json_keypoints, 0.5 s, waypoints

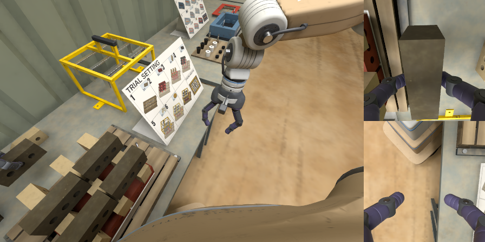R 331 -227 191, -14 14 -98, 71 70 0, 53, tips 0 -35 146, 0 34 146. L 411 394 181, 15 -12 -98, 68 73 2, 33, tips 0 24 145, 0 -25 146. Base. Camera 88 -21 612, 57 -19 -80, -31 -95 0
{"right": {"points": [347.7, -243.3, 308.7, 304.9, -252.4, 191.2, 356.8, -201.3, 190.9], "thumb": [0.0, -35.0, 145.5], "index": [0.0, 34.5, 146.5]}, "left": {"points": [392.1, 408.9, 298.8, 428.5, 413.8, 181.5, 392.5, 375.1, 180.6], "thumb": [0.0, 24.3, 144.8], "index": [0.0, -25.3, 145.7]}, "base": [0.0, 0.0, 0.000]}

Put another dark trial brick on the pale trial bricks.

{"right": {"points": [347.1, -243.9, 308.9, 304.2, -253.0, 191.3, 356.6, -201.5, 191.1], "thumb": [0.0, -35.1, 145.5], "index": [0.0, 35.4, 146.5]}, "left": {"points": [289.5, 320.6, 414.0, 319.6, 318.1, 296.3, 292.7, 291.0, 296.2], "thumb": [0.0, -5.4, 131.8], "index": [0.0, 18.6, 122.6]}, "base": [0.1, 0.0, 0.000]}
